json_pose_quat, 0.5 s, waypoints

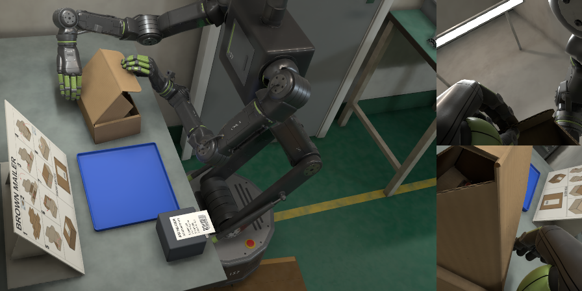R 573 -226 879, 6 0 -100, 0 100 0, 93, tips 15 -7 124, 19 101 125, 4 101 125, -12 101 122, -28 101 104. L 411 -193 977, 97 -24 4, 4 1 -100, 0, tips 17 -47 120, 21 -61 124, 4 -63 126, -13 -64 122, -27 -69 109. Base. Camera 776 1087 2112, -36 -58 -73, -92 34 19
{"right": {"position": [0.573, -0.226, 0.879], "rotation": [0.031, -0.001, 1.000, 0.000], "gripper": 0.093, "thumb": [0.015, -0.007, 0.124], "index": [0.019, 0.101, 0.125], "middle": [0.004, 0.101, 0.125], "ring": [-0.012, 0.101, 0.122], "little": [-0.028, 0.101, 0.104]}, "left": {"position": [0.411, -0.193, 0.977], "rotation": [0.448, -0.422, 0.550, -0.564], "gripper": 0.000, "thumb": [0.017, -0.047, 0.120], "index": [0.021, -0.061, 0.124], "middle": [0.004, -0.063, 0.126], "ring": [-0.013, -0.064, 0.122], "little": [-0.027, -0.069, 0.109]}, "base": [0.000, 0.000, 0.000]}

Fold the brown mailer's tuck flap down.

{"right": {"position": [0.572, -0.226, 0.878], "rotation": [0.031, -0.004, 1.000, 0.000], "thumb": [0.015, -0.006, 0.125], "index": [0.023, 0.101, 0.125], "little": [-0.028, 0.100, 0.105]}, "left": {"position": [0.419, -0.192, 0.959], "rotation": [0.422, -0.449, 0.564, -0.549], "thumb": [0.018, -0.049, 0.120], "index": [0.021, -0.063, 0.124], "ring": [-0.013, -0.063, 0.122], "little": [-0.027, -0.064, 0.109]}, "base": [0.000, 0.000, -0.001]}
